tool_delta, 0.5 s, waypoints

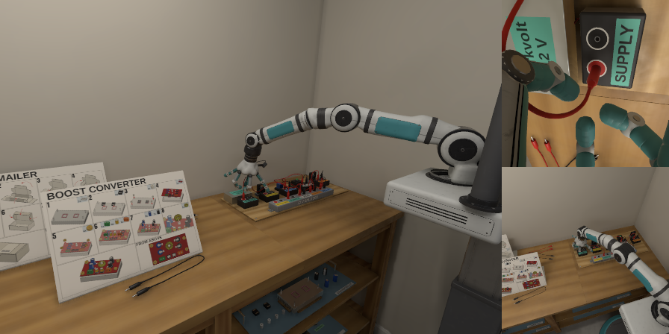R -16 471 1244, -18 98 13, -31 7 -95, 27, tips 0 -22 133, 112 -36 130, 12 17 133, -12 17 132, -113 -37 129. Base. Camera 570, 1 28 96, 100 -4 0

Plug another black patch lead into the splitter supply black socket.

R494498468500500500523t500489501i500500500m507510501r493510501l500500500 B500500500
